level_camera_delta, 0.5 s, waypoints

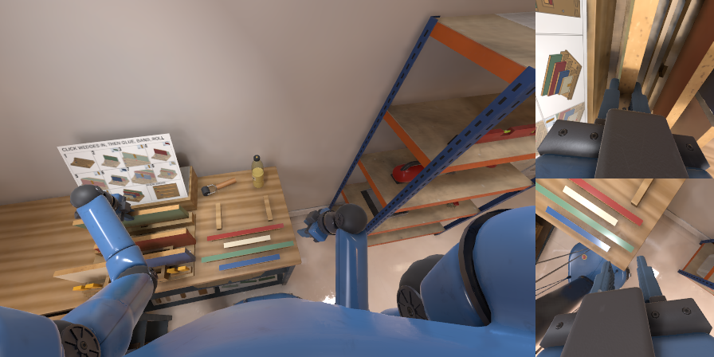R 131 664 265, -34 91 25, 60 0 80, 36. L -560 743 351, -6 98 19, 18 20 -96, 19. Base. Camera 918, 0 81 58, 100 0 0

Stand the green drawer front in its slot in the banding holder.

R501500500500500500500 L500503495497501497490 B500500500
